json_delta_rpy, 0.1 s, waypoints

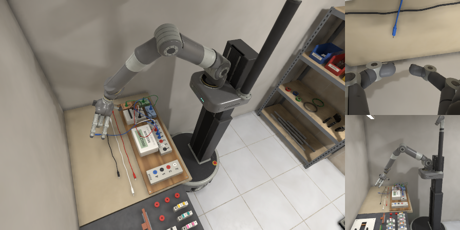R 743 -100 1013, 48 2 -88, 16 98 11, 24, tips 0 -25 158, 30 125 157, 0 22 160, -30 125 157. Base. Camera 711 672 1952, -34 -55 -76, -90 41 11

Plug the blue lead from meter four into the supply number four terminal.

{"arm": {"position": {"x": 16.9, "y": -8.6, "z": -88.1}, "rotation": {"roll": -1.7, "pitch": -0.7, "yaw": 0.3}, "thumb": {"thumb_x": 0.0, "thumb_y": -0.9, "thumb_z": 0.2}, "index": {"index_x": 0.0, "index_y": 0.2, "index_z": -0.2}, "middle": {"middle_x": 0.0, "middle_y": -0.1, "middle_z": 0.1}, "ring": {"ring_x": 0.0, "ring_y": -0.1, "ring_z": 0.3}}, "base": {"forward": -0.6, "left": 0.0, "turn_left": 0.0}}
